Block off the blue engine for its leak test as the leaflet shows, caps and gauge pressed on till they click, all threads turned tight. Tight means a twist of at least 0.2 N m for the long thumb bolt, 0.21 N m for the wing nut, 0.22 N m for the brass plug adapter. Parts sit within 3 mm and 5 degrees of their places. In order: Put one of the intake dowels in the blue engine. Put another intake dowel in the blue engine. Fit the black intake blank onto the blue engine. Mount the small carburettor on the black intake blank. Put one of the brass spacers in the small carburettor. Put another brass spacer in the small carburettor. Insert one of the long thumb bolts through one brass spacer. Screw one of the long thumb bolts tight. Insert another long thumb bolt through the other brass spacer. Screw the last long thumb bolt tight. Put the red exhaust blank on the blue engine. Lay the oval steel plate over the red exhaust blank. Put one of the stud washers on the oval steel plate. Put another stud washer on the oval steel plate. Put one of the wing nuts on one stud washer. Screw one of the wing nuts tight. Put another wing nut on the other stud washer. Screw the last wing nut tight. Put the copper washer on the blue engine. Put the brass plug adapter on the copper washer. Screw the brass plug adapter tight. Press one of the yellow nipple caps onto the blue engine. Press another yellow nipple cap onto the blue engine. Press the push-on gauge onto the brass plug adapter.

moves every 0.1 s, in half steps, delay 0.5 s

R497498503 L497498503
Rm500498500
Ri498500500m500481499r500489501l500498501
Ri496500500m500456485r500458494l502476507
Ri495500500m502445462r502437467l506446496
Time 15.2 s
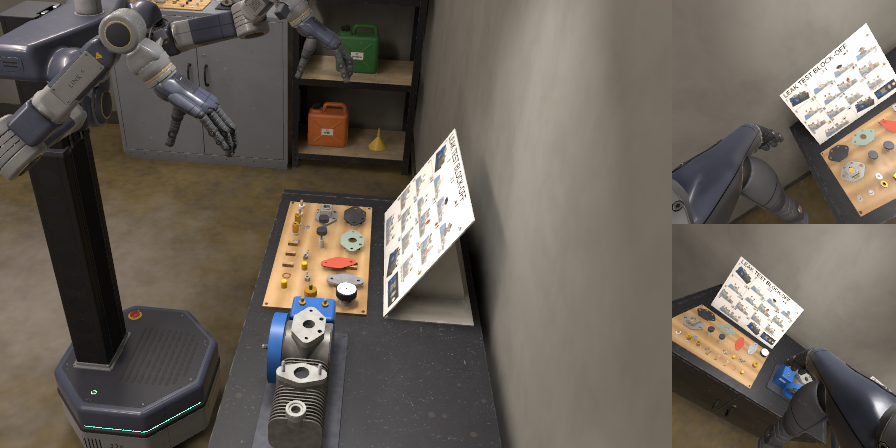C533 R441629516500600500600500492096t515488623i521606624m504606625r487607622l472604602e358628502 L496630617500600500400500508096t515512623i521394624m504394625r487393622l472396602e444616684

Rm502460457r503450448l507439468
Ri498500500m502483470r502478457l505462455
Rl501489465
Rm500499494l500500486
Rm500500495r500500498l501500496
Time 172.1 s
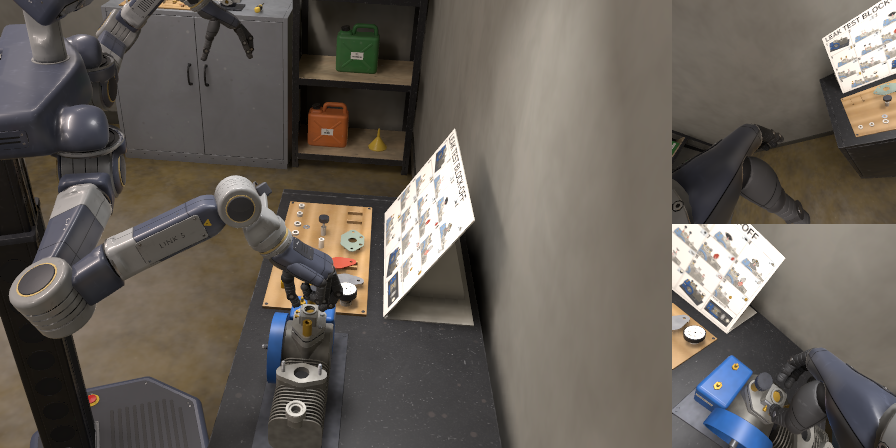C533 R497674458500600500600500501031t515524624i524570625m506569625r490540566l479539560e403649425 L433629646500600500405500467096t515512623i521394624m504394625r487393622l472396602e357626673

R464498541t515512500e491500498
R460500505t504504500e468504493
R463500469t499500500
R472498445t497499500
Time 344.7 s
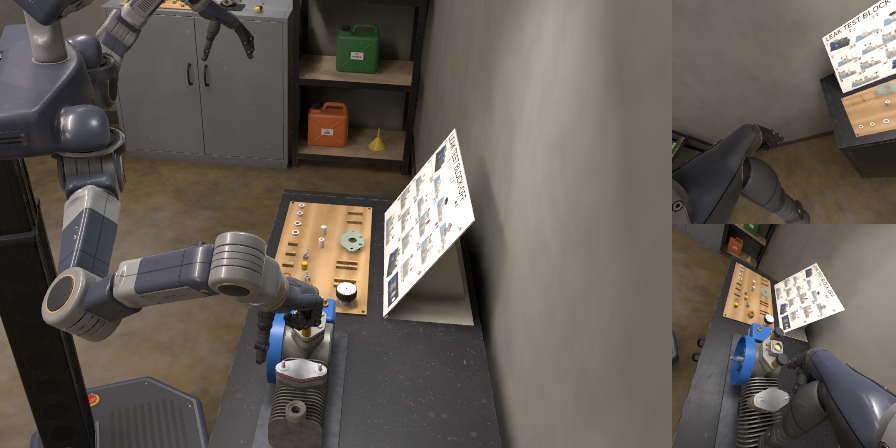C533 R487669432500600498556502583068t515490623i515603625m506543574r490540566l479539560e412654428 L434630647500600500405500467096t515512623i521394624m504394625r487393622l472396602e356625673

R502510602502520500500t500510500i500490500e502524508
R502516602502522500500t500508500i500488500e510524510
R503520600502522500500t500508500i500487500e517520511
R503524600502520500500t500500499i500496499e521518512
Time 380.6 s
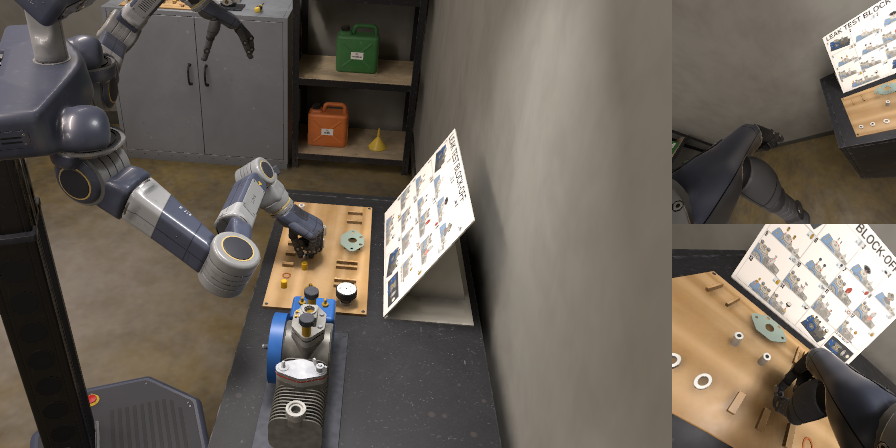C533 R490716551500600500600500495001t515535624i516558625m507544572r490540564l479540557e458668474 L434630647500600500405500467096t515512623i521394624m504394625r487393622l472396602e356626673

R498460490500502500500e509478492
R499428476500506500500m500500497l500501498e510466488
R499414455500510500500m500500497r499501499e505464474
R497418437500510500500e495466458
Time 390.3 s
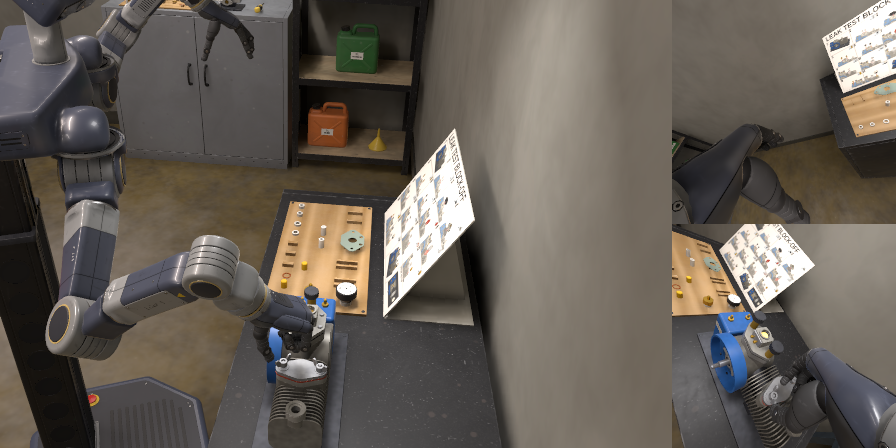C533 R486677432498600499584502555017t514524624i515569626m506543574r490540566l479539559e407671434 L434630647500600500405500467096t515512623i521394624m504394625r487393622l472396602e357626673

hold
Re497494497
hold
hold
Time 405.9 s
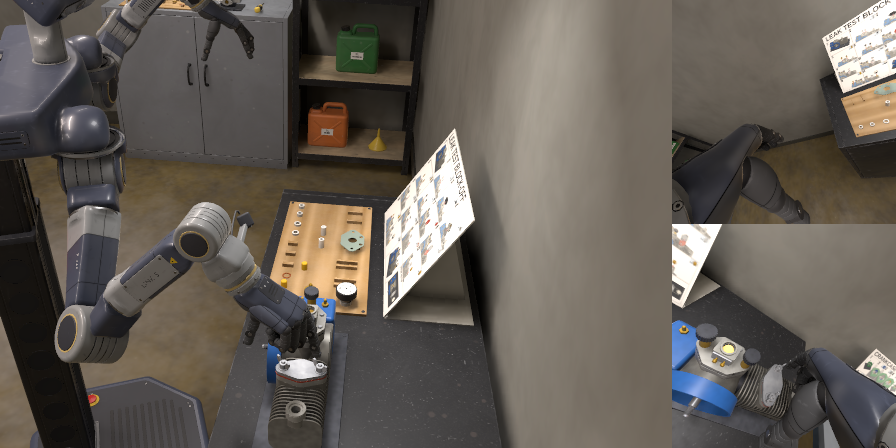C533 R486674433500600500598500480063t516493624i515599625m506543574r491541566l479539559e407679439 L434630647500600500405500467096t515512623i521394624m504394625r487393622l472396602e357626673

R491514602502494500500t500510494i500496499e512490497
R491520600500492500500t500506497i501496498m500500499r499500499l500500499e510482492
R491524600500492500500t500501499i500497500m499500500r499500500l500501500e514476491
R490528598502492502500t500501500e522480495
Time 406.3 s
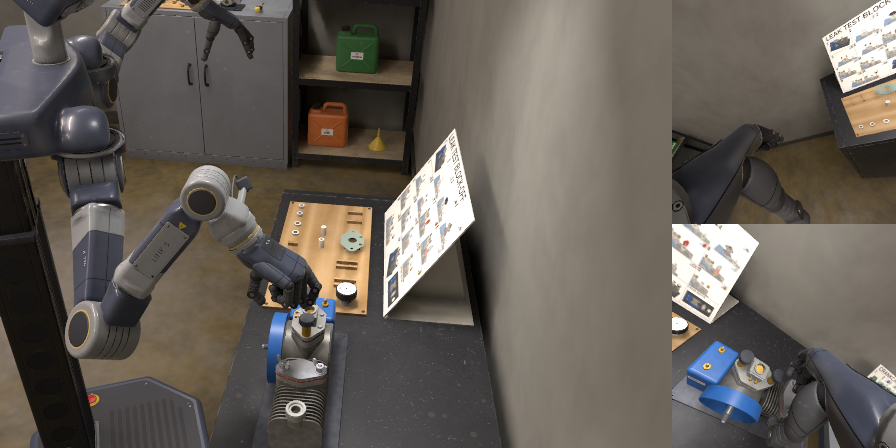C533 R485668452500600499599500486035t516511616i516578611m506543574r491541566l479539559e412676438 L434630647500600500405500467096t515512623i521394624m504394625r487393622l472396602e357626673

R492532598502492502500t501501500i500499501l500500501e531480500
R494536595502492500500t500502500i500499500e538482506
R494540593500492500500t501509497i502490496m501500498r500500498l501500498e547496519
R492544594500492500500t500501500i500500501m501500500r501500500l501500500e552512534
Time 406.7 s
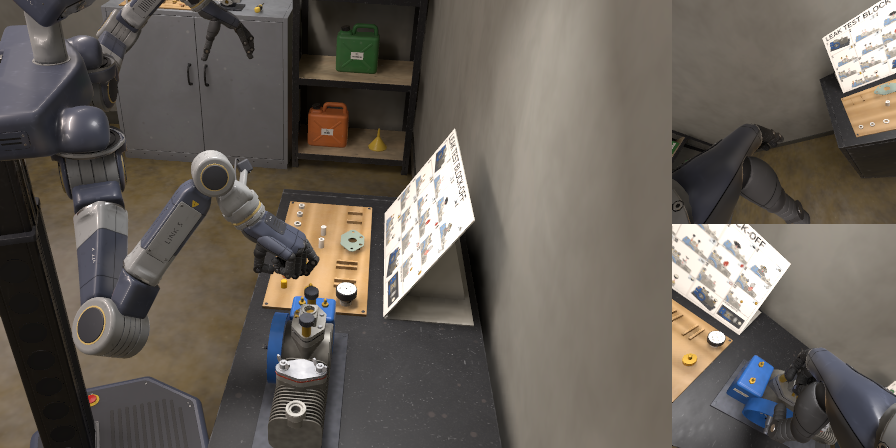C533 R483672474500600499600500491021t516522606i517571607m506543574r490540566l479539559e415675438 L434630647500600500405500467096t515512623i521394624m504394625r487393622l472396602e357626673

R491548592502492500500i499502501e547518539
R492552588502492500500i499505502r500500501l500500501
R493556583500492500500
R493564579500492498500
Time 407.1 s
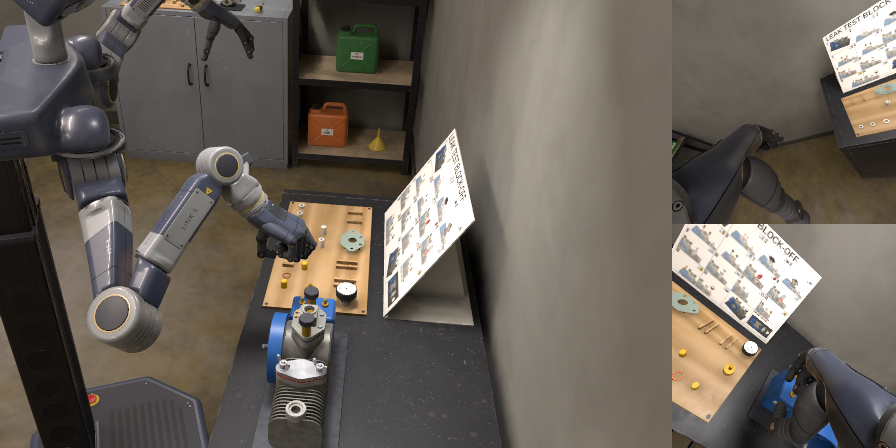C533 R482680495500600500600500497018t517523606i517569607m506543574r490540566l478539560e422670438 L434630647500600500406500467096t515512623i521394624m504394625r487393622l472396602e357626673

R493570573502492498500e517528539
R495578560502494500500e501534533
R496582546500494500500e484544528
R496568528e479536517
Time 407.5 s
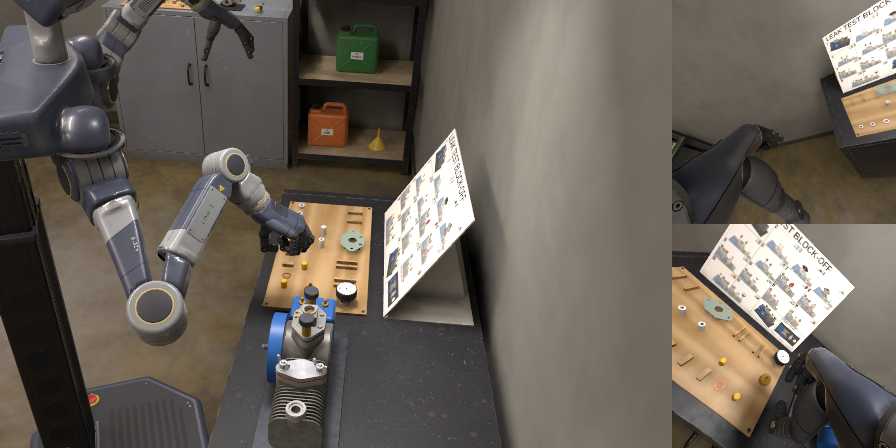C533 R481691515499600500600501503017t517524606i517569608m507543574r490540566l479539560e432673446 L434630647500600500405500467096t515512623i521394624m504394625r487393622l472396602e357626673

R496544511502498500500
R498520500
hold
hold
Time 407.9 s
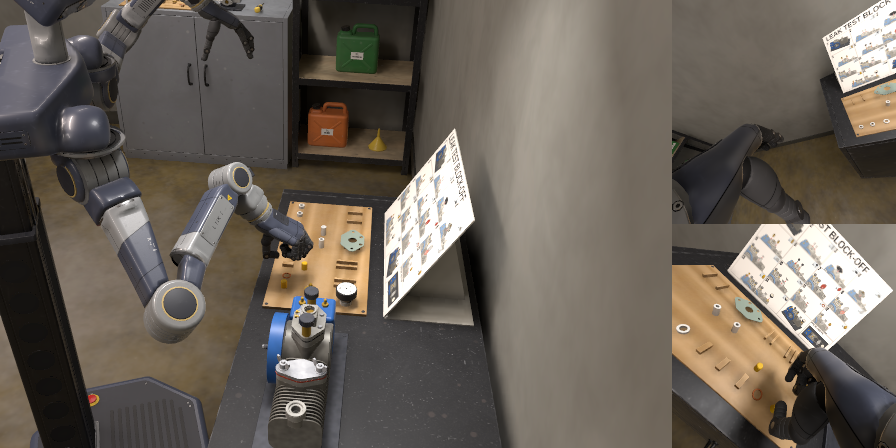C533 R480707530499600500600501508017t517524606i517569608m507543574r490540566l479539560e437680455 L434630647500600500405500467096t515512623i521394624m504394625r487393622l472396602e356626673

hold
hold
hold
R500498498
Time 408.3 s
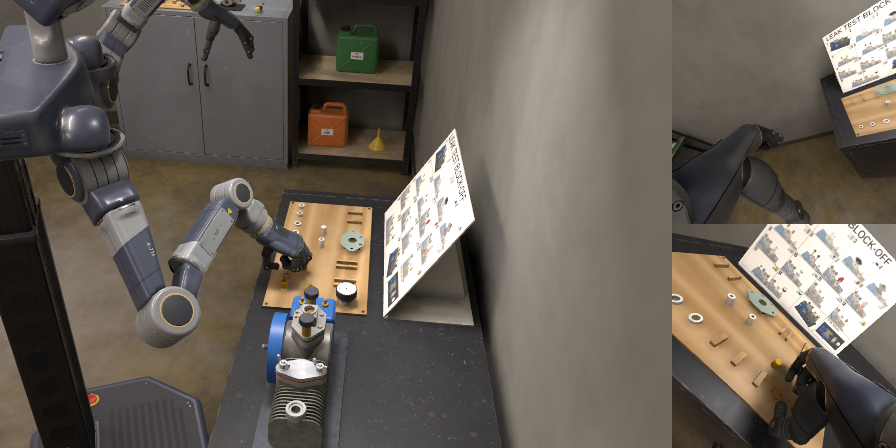C533 R480715533500600500600500510017t517524606i517569608m507543574r490540566l479539560e433685457 L434630647500600500405500467096t515512623i521394624m504394625r487393622l472396602e356626673

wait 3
R500512498
R498524498
R498522498
R498514498
hold
R500502500
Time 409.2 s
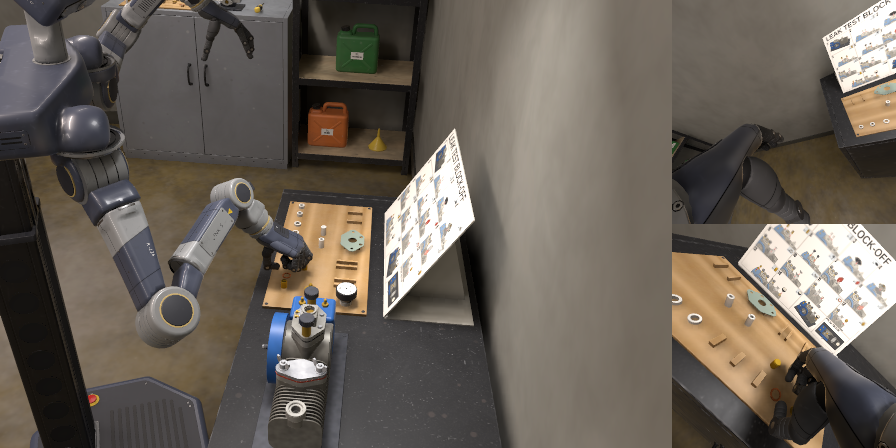C533 R480715533500600500600500510017t517524606i517569608m507543574r490540566l479539560e433685457 L434630647500600500405500467096t515512623i521394624m504394625r487393622l472396602e356626673

hold
hold
hold
R496502499500500498500
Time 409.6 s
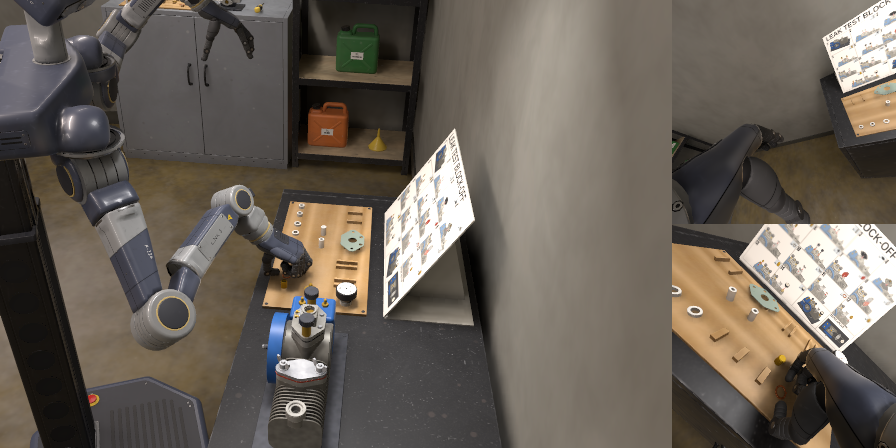C533 R480720533500600500600500510017t517524606i517569608m507543574r490540566l479539560e431687456 L434630647500600500405500467096t515512623i521394624m504394625r487393622l472396602e356626673

R496504499
hold
R498502498
hold
hold
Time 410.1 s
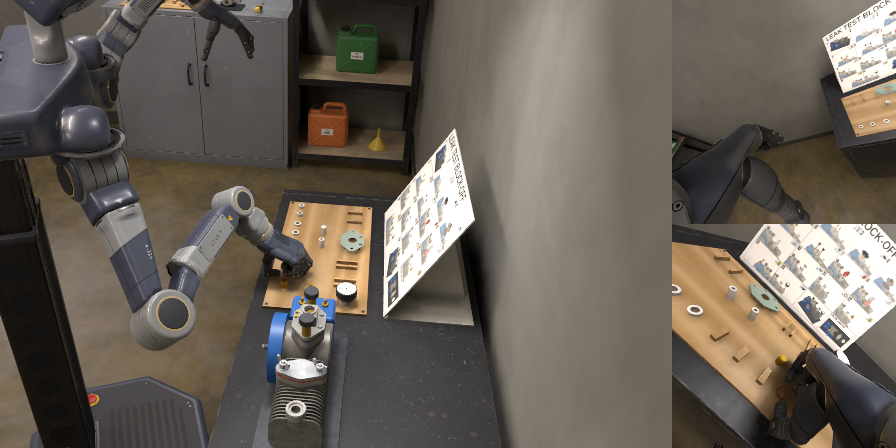C533 R480720533500600500600500510017t517524606i517569608m507543574r490540566l479539560e431687456 L434630647500600500405500467096t515512623i521394624m504394625r487393622l472396602e356626673

Rt501505500i501495500
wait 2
Ri500496500
Ri500496501
R498502498t500502501i500496501
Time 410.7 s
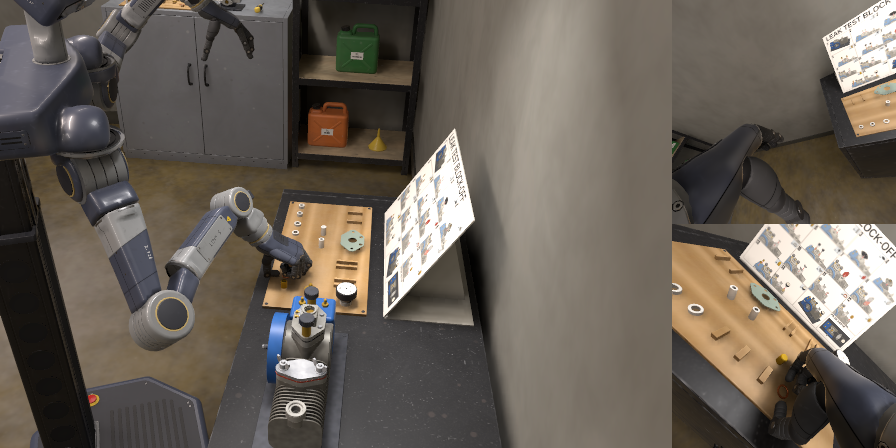C533 R480720533501600500600499510017t517524606i517569607m507543574r490540566l479539560e430687456 L434630647500600500405500467096t515512623i521394624m504394625r487393622l472396602e356626673

Rt500503500i501496500
Rt500504500i501495500
R498502498t500500499i500499500
Rt500502499i500497499m500500499r500500498l500500499
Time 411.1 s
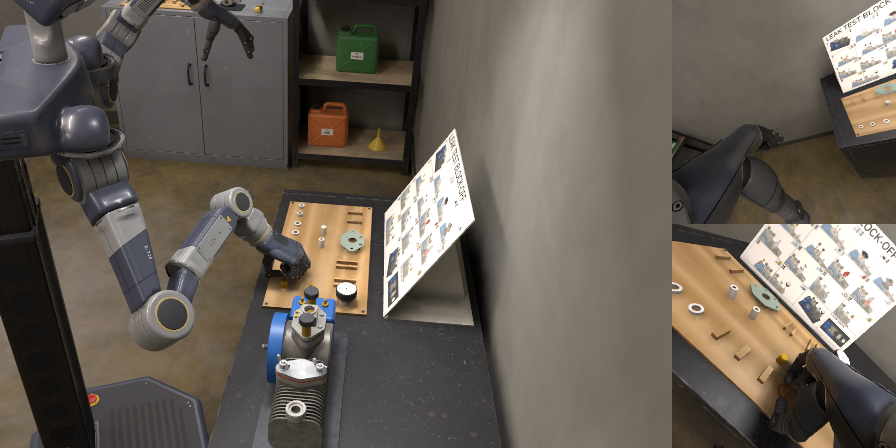C533 R480721533500600500600500510010t518529606i518564607m507543574r490540566l479539560e430687456 L434630647500600500405500467096t515512623i521394624m504394625r487393622l472396602e356626673

R498502500t500503498i500496498m500500497r500500497l501500497
Rt500504498
Rm500500497r500500497l501500497
Rm500500497r500500497
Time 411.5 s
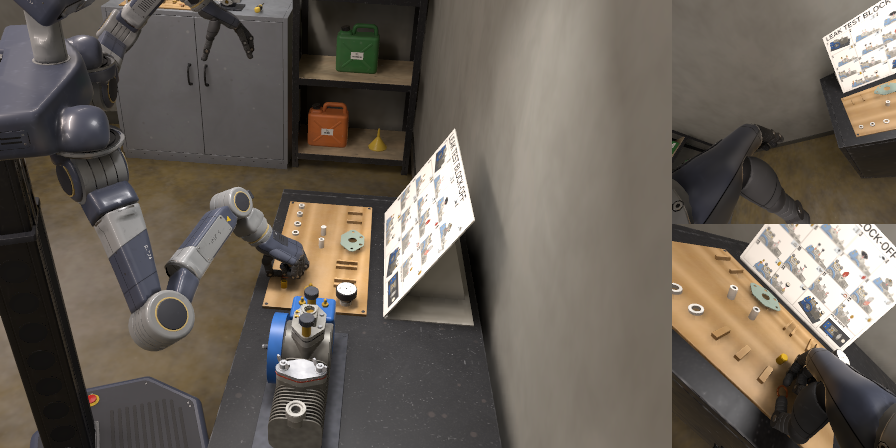C533 R480720533501600500600499510007t518531607i519561608m507543574r490540566l479539560e430687456 L434630647500600500405500467096t515512623i521394624m504394625r487393622l472396602e356626673

Rm500500497l500500498
Rm500500497r500500497l500500498
hold
R500494498m500500497r500501498l500501498
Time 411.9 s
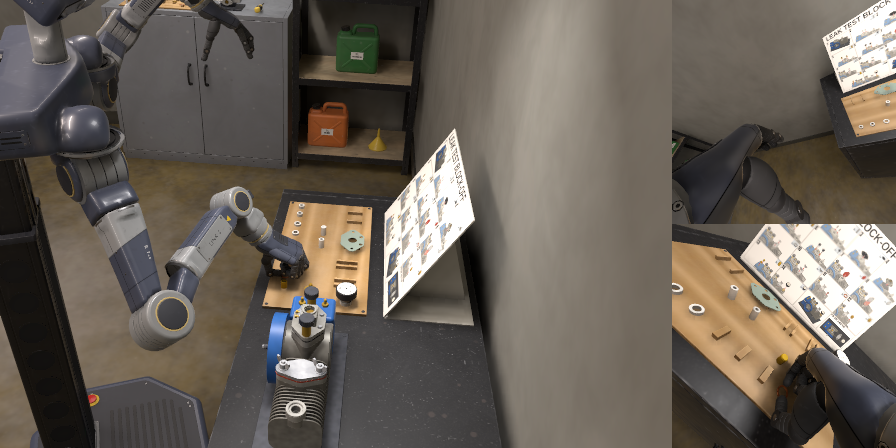C533 R480720533500600500600500510006t518531607i518561608m507543572r490540564l479539557e430687457 L434630647500600500405500467096t515512623i521394624m504394625r487393622l472396602e356626673

R500486498
R500460492500496500500
R500424482500488500500m500501499r500501499l500501499
R501404465500482500500e515454466
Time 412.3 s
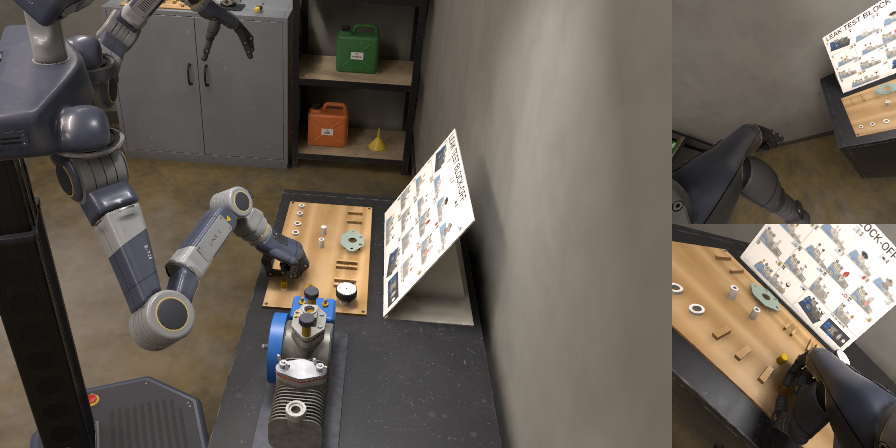C533 R480720533500600500600500510006t518531607i518561608m507543568r490540561l479539555e430687457 L434630647500600500405500467096t515512623i521394624m504394625r487393622l472396602e357626673

R503404446500480500500
R505414429500480500500
R507426419500480500500
R508434412500480500500
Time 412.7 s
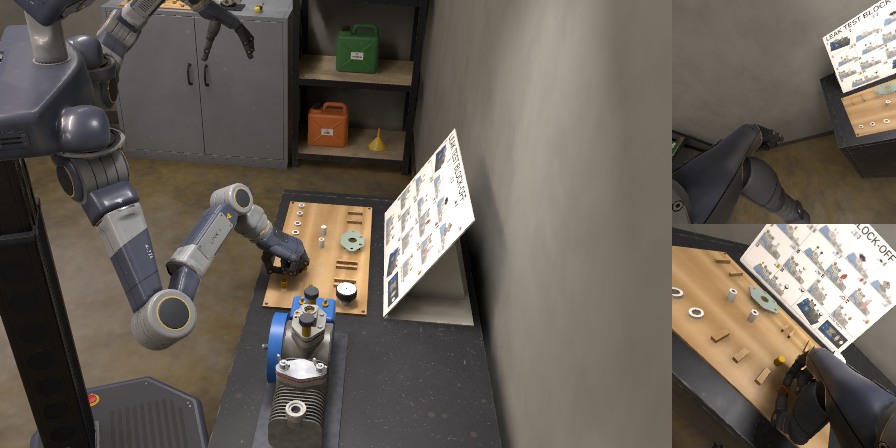C533 R480717532500600500599500511006t518531607i518561608m507544565r490541559l479540553e431686456 L434630647500600500405500467096t515512623i521394624m504394625r487393622l472396602e356626673

R509440408500482500500
R508448404500482500500t499502499e442472457
R509456400500480500500
R508460396500480502500t499503498i501495497
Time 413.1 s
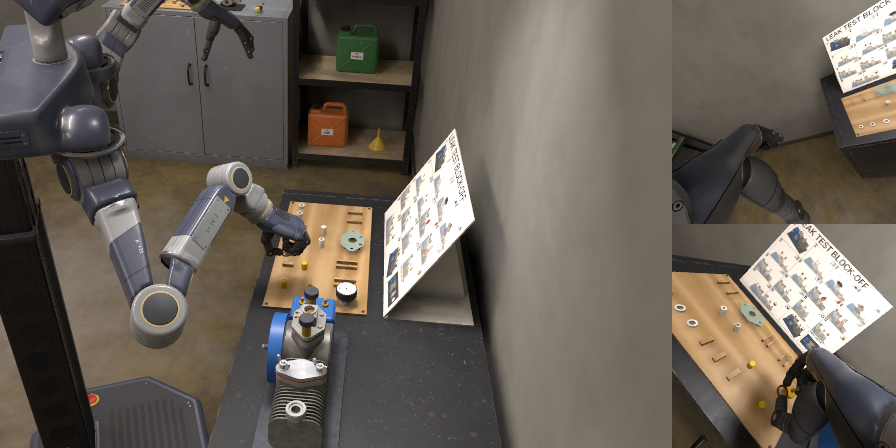C533 R481697522500600500597500525007t518531607i518561608m507544564r490542558l478541552e431677447 L434630647500600500405500467096t515512623i521394624m504394625r487393622l472396602e356626673

R510464396500480502500t500503498
R510468396500480500500
R510474394500480500500e472482486
R509478392498482500500e481476486
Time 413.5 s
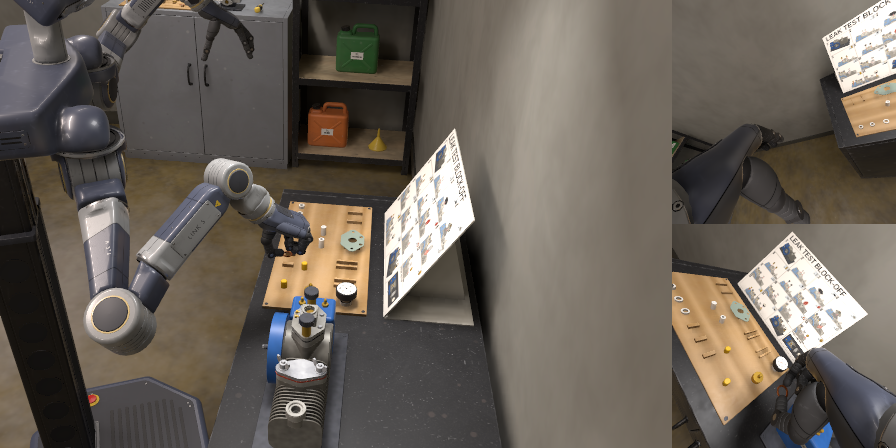C533 R483684502501600500592499538007t518531607i518561608m507544564r490542558l478541552e418670436 L434630647500600500406500467096t515512623i521394624m504394625r487393622l472396602e356626673

R509482392498482500500e492478490
R509486392500480500500e500478492
R509492392500480500500e504474491
R511498391498480498500e513474493
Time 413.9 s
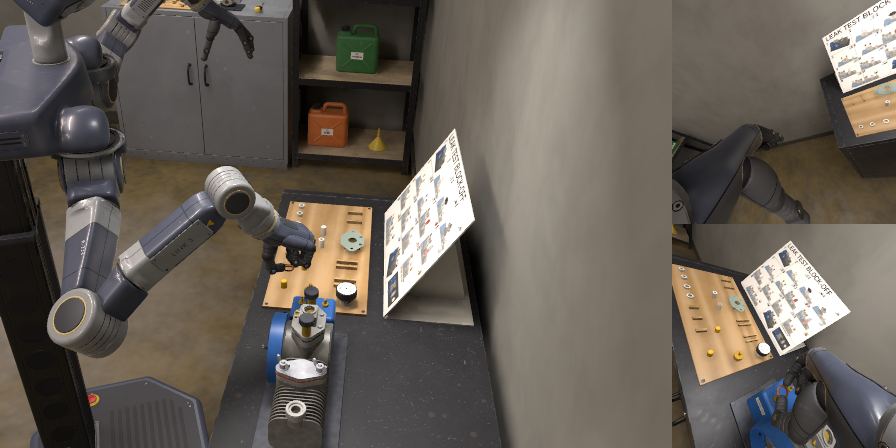C533 R485676479500600500586500552007t518531607i518561608m507544564r490542558l478541552e409668432 L434630647500600500405500467096t515512623i521394624m504394625r487393622l472396602e357626673

R511504391498480498500e521468493
R510512394500482500500e528468496
R508522394498482500500e535466499
R508540404498480500500e537466502
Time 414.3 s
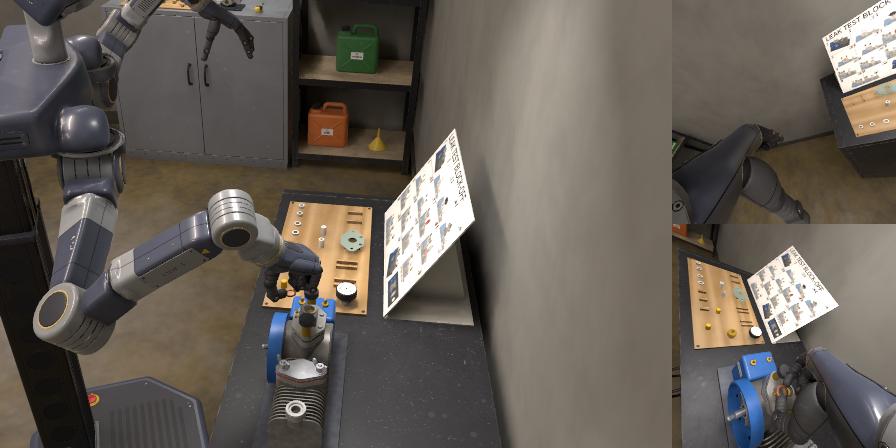C533 R488672456500600501577500563007t518531607i518561608m507544564r490542558l478541552e406663430 L434630647500600500405500467096t515512623i521394624m504394625r487393622l472396602e356626673

R507560417498480500500
R505564440498486498500
R501552469
R498532490498498500500
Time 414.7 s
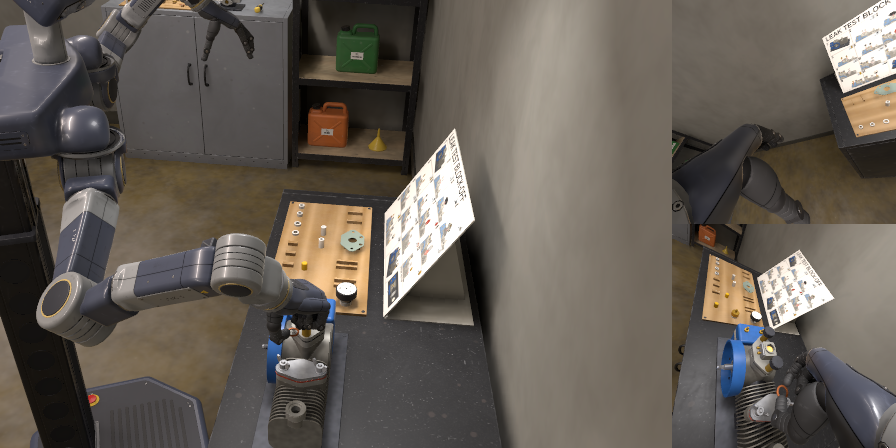C533 R490673432500600501567499574007t518531607i518561608m507544564r490542558l478541552e410656428 L434630647500600500405500467096t515512623i521394624m504394625r487393622l472396602e357626673

hold
hold
hold
R498500500
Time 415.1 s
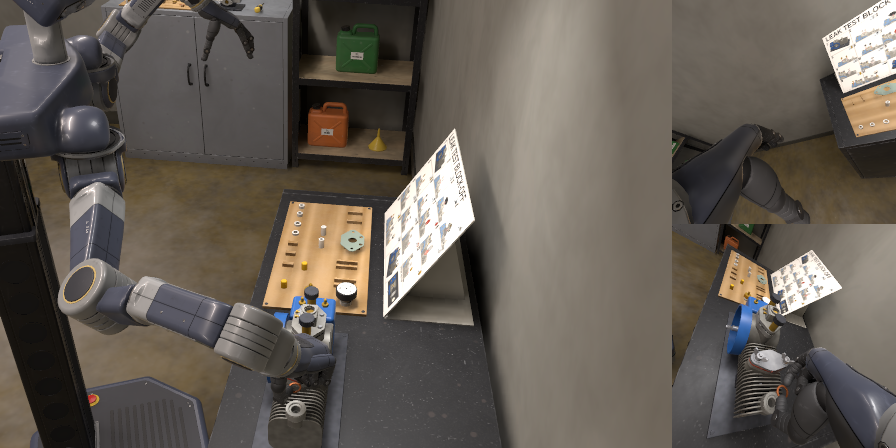C533 R492684414500600501557499582007t518531607i518561608m507544564r490542558l478541552e419651429 L434630647500600500405500467096t515512623i521394624m504394625r487393622l472396602e357626673

hold
hold
R497498503
hold
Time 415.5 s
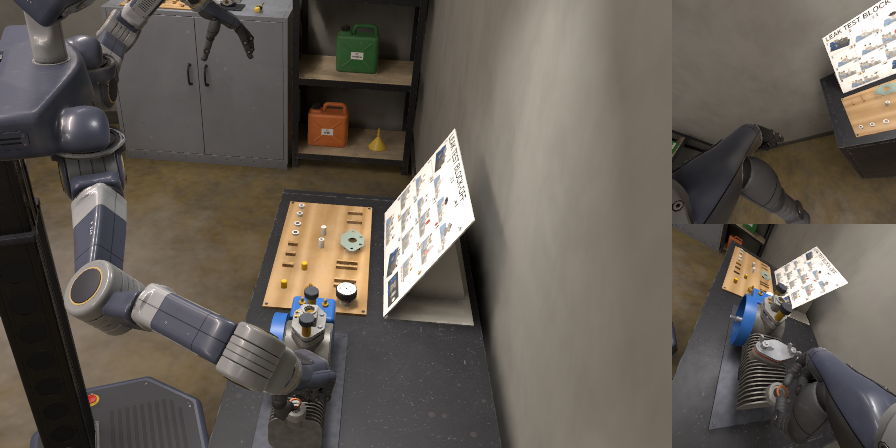C533 R492688413500600501556500583007t518531607i518561608m507544564r490542558l478541552e420652430 L434630647500600500405500467096t515512623i521394624m504394625r487393622l472396602e356626673

R497498503
hold
hold
R498506500498500498500
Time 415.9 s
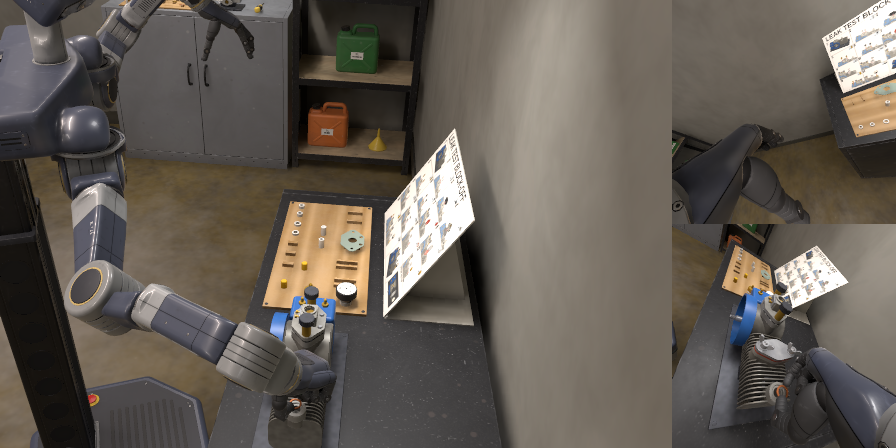C533 R493688413500600500556500583007t518531607i518561608m507544564r490542558l478541552e420652430 L434630647500600500405500467096t515512623i521394624m504394625r487393622l472396602e357626673

R500512502
R498510502498500498500
R498506502497500497500
hold
hold
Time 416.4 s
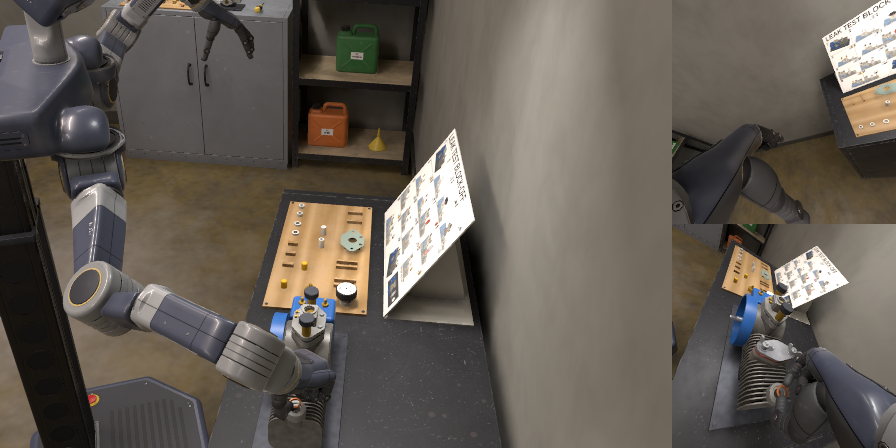C533 R492688413500600500556500583007t518531607i518561608m507544564r490542558l478541552e419653430 L434630647500600500405500467096t515512623i521394624m504394625r487393622l472396602e357626673

hold
hold
hold
hold
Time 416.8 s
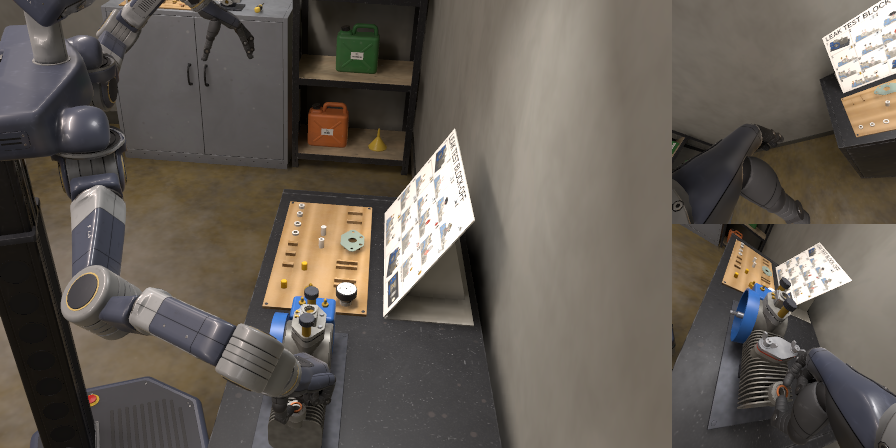C533 R493691413502600498556501583007t518531607i518561608m507544564r490542558l478541552e418655430 L434630647500600500405500467096t515512623i521394624m504394625r487393622l472396602e357626673

hold
hold
R496500501
hold
R498502500
R498502502
R498504502
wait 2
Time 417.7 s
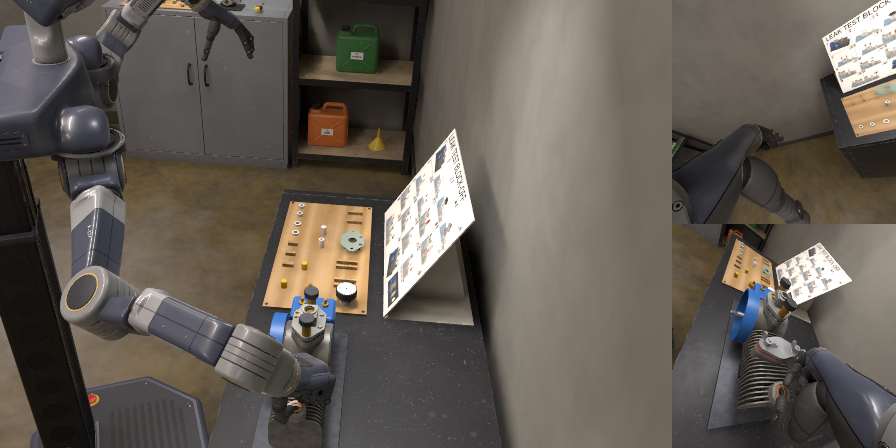C533 R493691413502600498556500583007t518531607i518561608m507544564r490542558l478541552e418655430 L434630647500600500405500467096t515512623i521394624m504394625r487393622l472396602e357626673

R498500500t499501499i500497499
Rt500500501i500499500
Rt500498500i500502500
Rt500497501i500503500
R496498501t500495500i500505500
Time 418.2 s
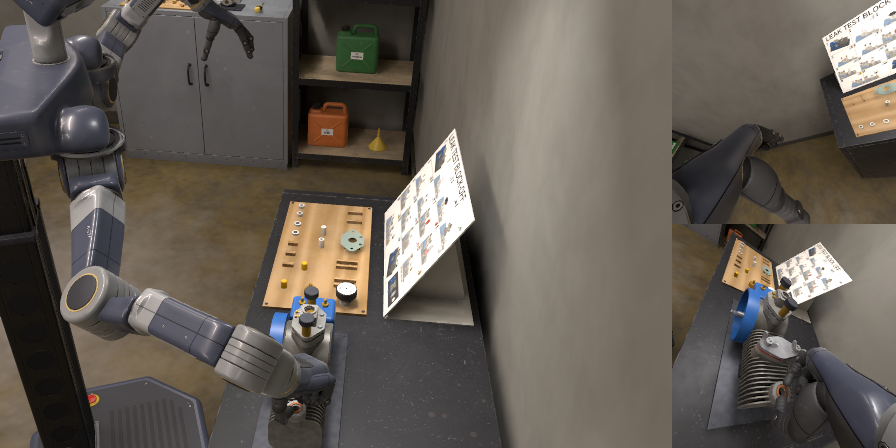C533 R493691413502600498556500583007t518531607i518561607m507544564r490542558l478541552e418655430 L434630647500600500405500467096t515512623i521394624m504394625r487393622l472396602e357626673

R496496501t500495501i499505500
R498494500t499496500
R498492500t499499499m500499503r500500502l500500502
R498492500m500499505r500499504
Rm500500506r500499504l501497503
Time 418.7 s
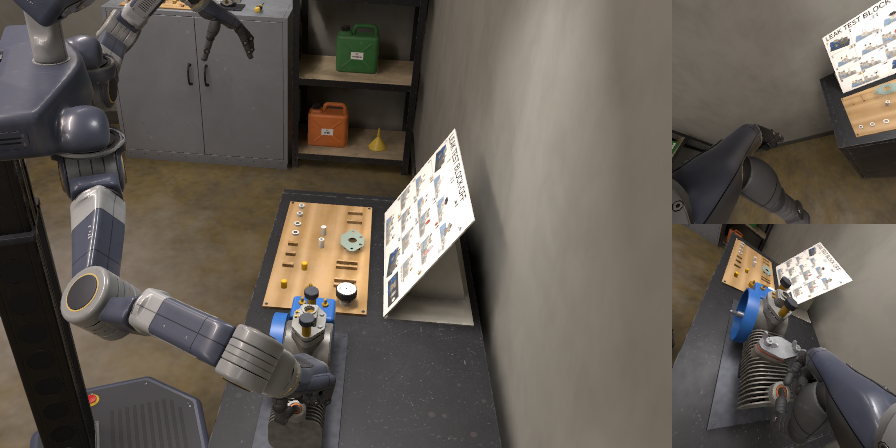C533 R493691413502600498556501583009t518530607i518563607m507544564r490542558l478541552e418655430 L434630647500600500405500467096t515512623i521394624m504394625r487393622l472396602e357626673

Rt500501500m500500506r500499505l501498503
Rr500499504l501499503
Rm500500503r500500502l500500502
R496488501r500500502l500500502
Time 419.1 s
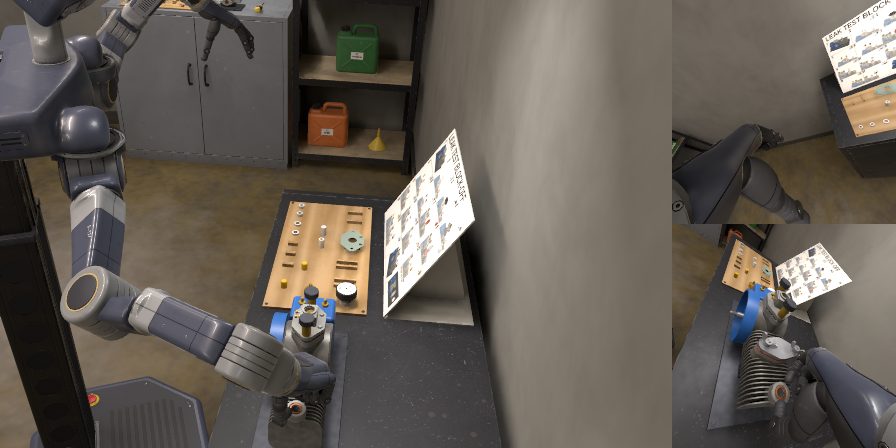C533 R493690413502600498556500583015t517525607i517567607m507544566r490542559l478541553e418655430 L434630647500600500405500467096t515512623i521394624m504394625r487393622l472396602e357626673

R496472501l500500502
R498452500
R498442502l500500501
R498458502
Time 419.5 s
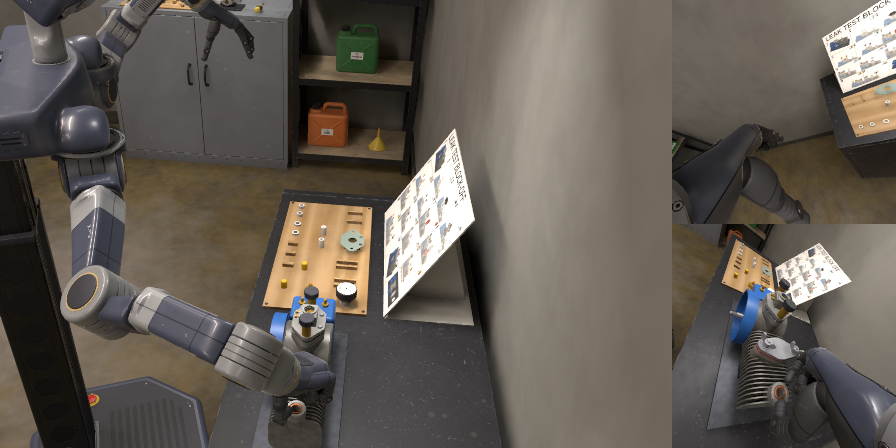C533 R493690413502600498556500583014t517526606i517567607m507543573r490540565l479539557e418655430 L434630647500600500405500467096t515512623i521394624m504394625r487393622l472396602e357626673

hold
hold
hold
hold
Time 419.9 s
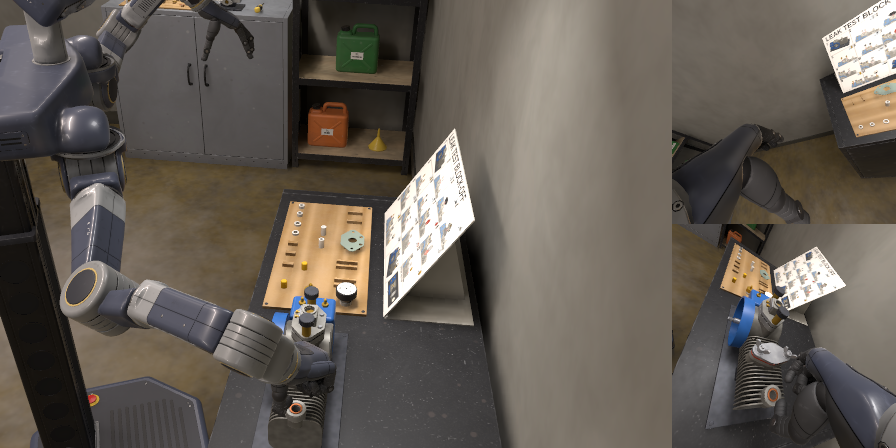C533 R493683413502600498556500583014t517527606i517567607m507544574r490540566l479539559e418652430 L434630647500600500405500467096t515512623i521394624m504394625r487393622l472396602e357626673

R496498501i500501501
Rt500497504i500504506m499500504
Rt501488513i500516515m498505523
Rt500474517i502529516m498528544
Rt499468512i504530509m501552544
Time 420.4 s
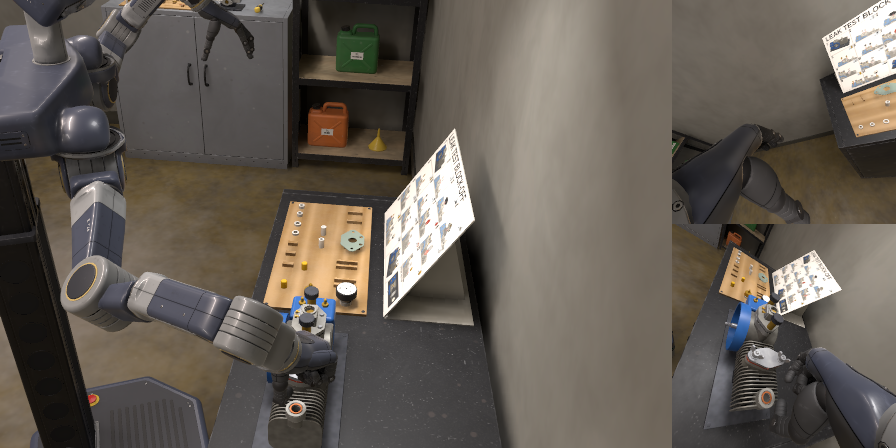C533 R493680413502600498556500583014t517527606i517567607m507544574r490540566l479539559e419650429 L434630647500600500405500467096t515512623i521394624m504394625r487393622l472396602e357626673

Rt499475504i504516502m503552526
Rt498488499i504507499m501535506
Rt498495499m500517500
Ri502502499
Ri501503499
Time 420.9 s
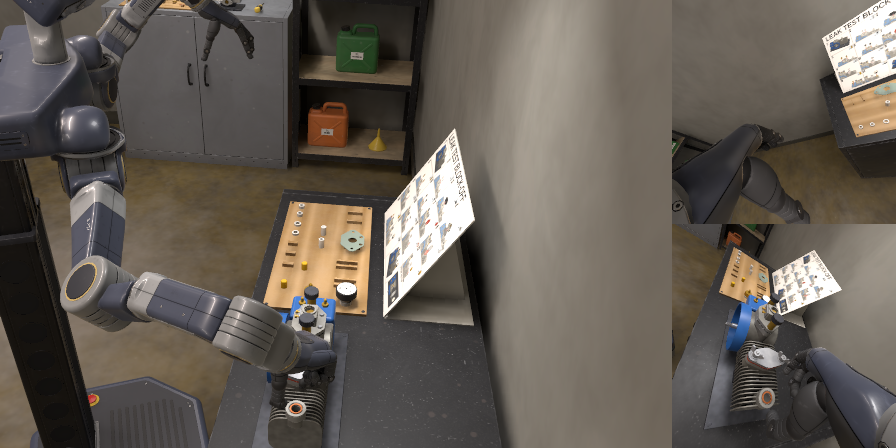C533 R493680413502600498556500583053t518508623i519594625m506557610r490540566l479539559e419650429 L434630647500600500405500467096t515512623i521394624m504394625r487393622l472396602e357626673

Rt500504501i501498500m500496500
R498492500t500511501i500490500m500488500
R497482503t500515501i500490500
R498458517500504500500t500513500i500493499m500489500
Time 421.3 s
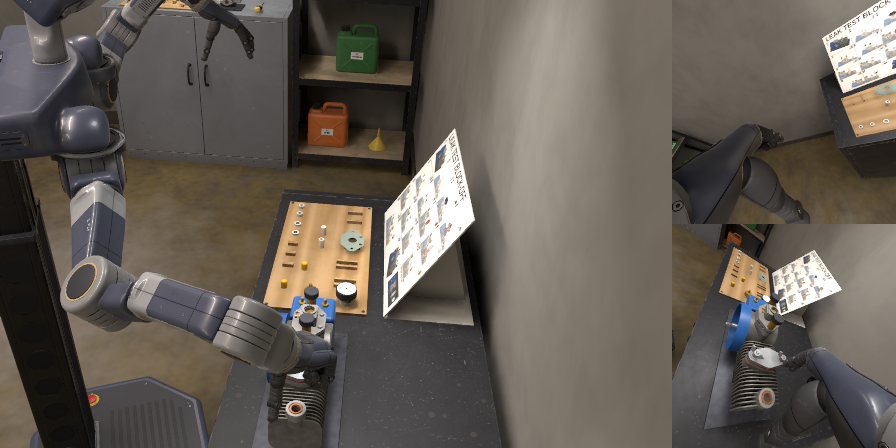C533 R493680413502600498556500583096t515489623i523603625m506605625r490540566l479539559e419650429 L434630647500600500405500467096t515512623i521394624m504394625r487393622l472396602e357626673

R497440535500508500500t500511500i500492499m500489500e486486493
R497440564500508500500t500513500i500489500m500488500
R498452586502508500500t500513500i500489500m500488500
R501466598502508500500t500511500i500488500m500488500
R499478600502508502500t500501500i500499500m500498500e490522502
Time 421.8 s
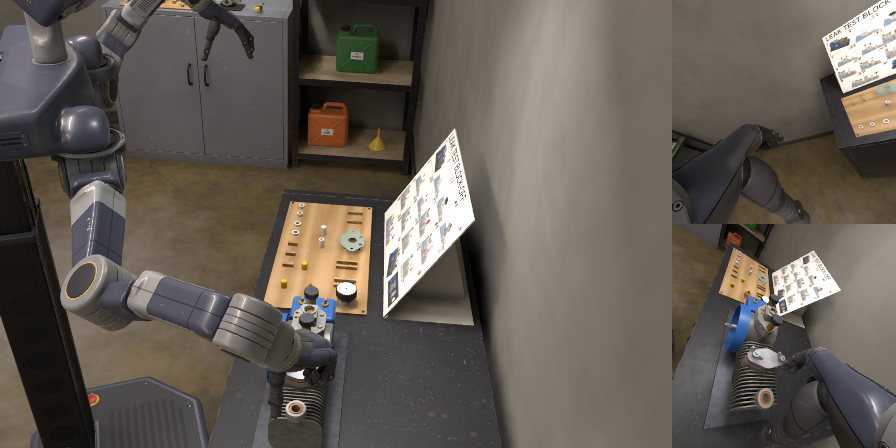C533 R493678413502600498556500583081t515499625i523593626m506596626r490540566l479539559e419649429 L434630647500600500405500467096t515512623i521394624m504394625r487393622l472396602e357626673

R500490602502508502500t500505499i500497499m500497499r500500497l500501498e492518502
R500496602502508500500t500499500i500499500m500499500r499500500l500500501
R498502605502508500500t500503500i500496500m500496500r499500500l501500500
R498506605502508500500l500500501
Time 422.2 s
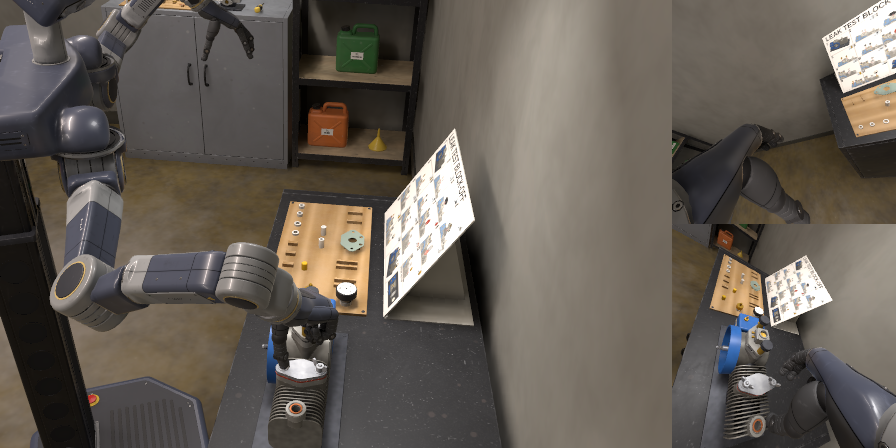C533 R493667426502600498561500579053t515514624i524582626m506582626r490540566l479539559e416649428 L434630647500600500405500467096t515512623i521394624m504394625r487393622l472396602e357626673

R500512602502508502500t500503500i500499500e514518509
R499518600502508502500t500507499i500497500m500497499r500500498l500500498e514514509
R499524600500508500500t500502500i500498500m500498500r501500500l501500500e519516512
R499528598502510500500t500498500i500499500m501500500e521518514
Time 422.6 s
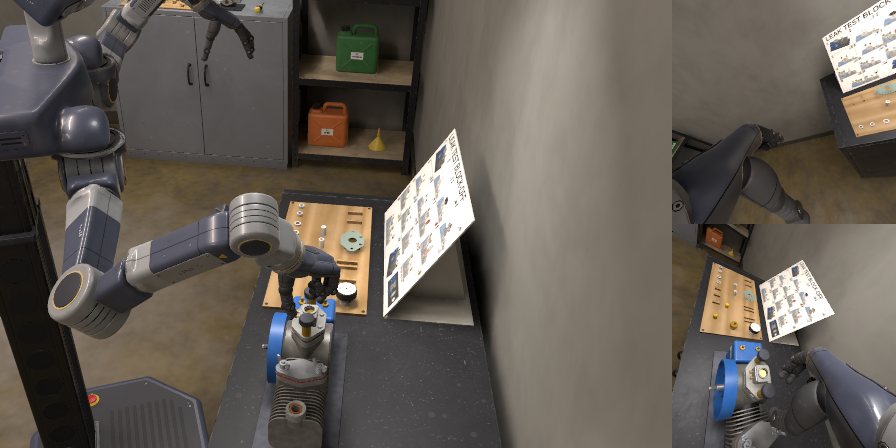C533 R494664448501600498566501575042t515520624i524576625m506576625r490540565l478539558e414654429 L434630647500600500405500467096t515512623i521394624m504394625r487393622l472396602e357626673

R500532596502510500500m500501500
R500538594502508500500m500501500r500500501l500500501
R499548590502508500500
R498556584500508500500e525526523
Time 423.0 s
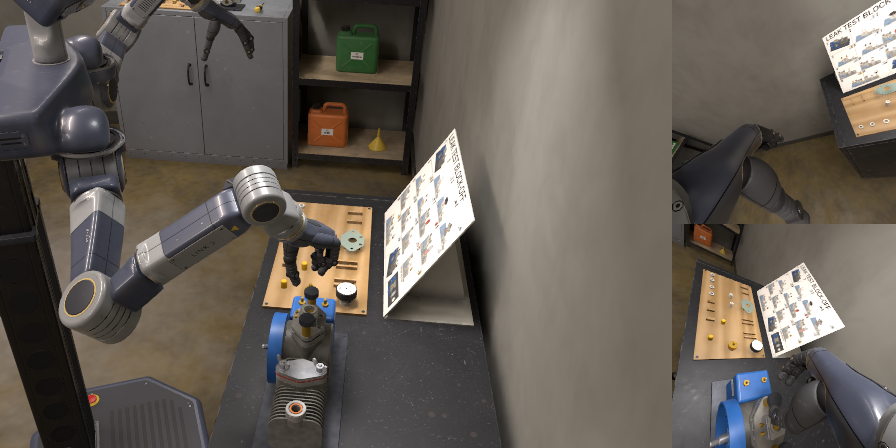C533 R494667471500600499570501571036t515523624i524574625m506573625r490540565l478539559e417658431 L434630647500600500405500467096t515512623i521394624m504394625r487393622l472396602e357626673

R498564576500508500500e522528524
R498572568502508500500e514536526
R500582555502508500500e502546526
R500586539500508498500e491550524
